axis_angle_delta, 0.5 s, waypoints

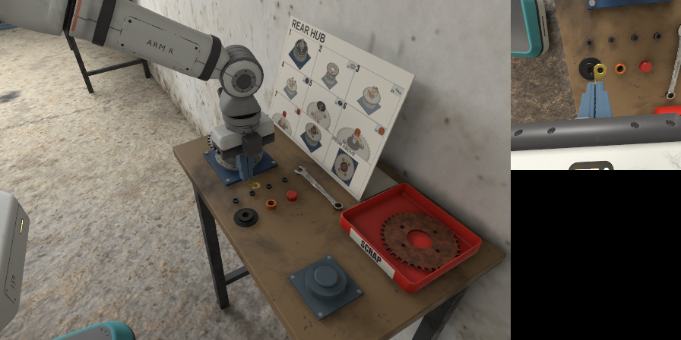R 662 -59 120, 0 0 -100, 99 14 0, 0. Base. Camera 498 -594 605, 25 72 -65, 93 -36 -4

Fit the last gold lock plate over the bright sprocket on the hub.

position: 0.4 14.4 1.4; rotation: -0.08 0.23 -0.97 0.5
base: 0.0 0.0 0.0
